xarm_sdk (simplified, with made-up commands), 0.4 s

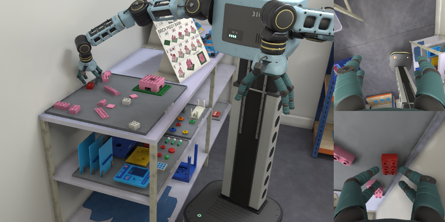R 212 -752 45, -31 -20 -93, 53 -85 0, 41, tips 19 -29 131, 19 28 131, -19 29 132, -19 -29 131. L 505 237 328, 0 0 -100, 0 -100 0, 112, tips 19 66 131, 19 -66 131, -19 -66 131, -19 66 131. Base. Camera 1358 523 728, -73 -51 -45, -58 81 2
right.set_servo_cartesian([212.5, -752.1, 45.3, 179.8, 21.8, 31.7])
right.set_gripper_position(312)
right.move_thumb(18.6, -28.8, 131.3)
right.move_index(18.6, 28.5, 130.9)
right.move_middle(-18.6, 29.3, 131.7)
right.move_ring(-18.6, -28.7, 130.8)
left.set_servo_cartesian([504.8, 236.9, 327.9, 179.9, 0.1, 0.1])
left.set_gripper_position(850)
left.move_thumb(18.6, 66.1, 131.0)
left.move_index(18.6, -66.1, 131.0)
left.move_middle(-18.6, -66.1, 131.0)
left.move_ring(-18.6, 66.1, 131.0)
base.move(0.0, 0.0, 0.0)

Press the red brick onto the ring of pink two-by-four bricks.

right.set_servo_cartesian([211.8, -752.8, 35.4, 180.5, 22.0, 31.9])
right.move_thumb(18.5, -28.4, 131.1)
right.move_index(18.6, 29.0, 131.2)
right.move_middle(-18.6, 30.5, 130.7)
right.move_ring(-18.6, -29.2, 131.1)
left.set_servo_cartesian([504.9, 236.2, 328.0, 180.0, 0.1, 0.1])
base.move(-0.1, -0.2, 0.0)
